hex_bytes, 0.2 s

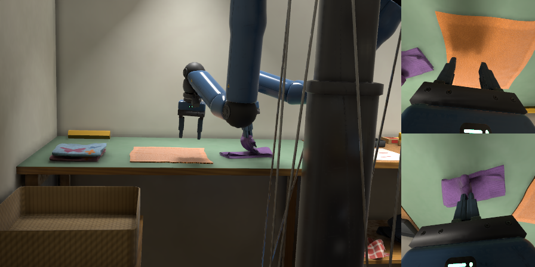R 186 235 1620, 16 98 7, -95 17 -27, 5. L -30 236 1548, -4 100 7, -100 -4 4, 54. Base. Camera 1102, 1 15 99, 100 -3 0

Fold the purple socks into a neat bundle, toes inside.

7B692494384B80A6D9FFF8008008008008008006BE800800800
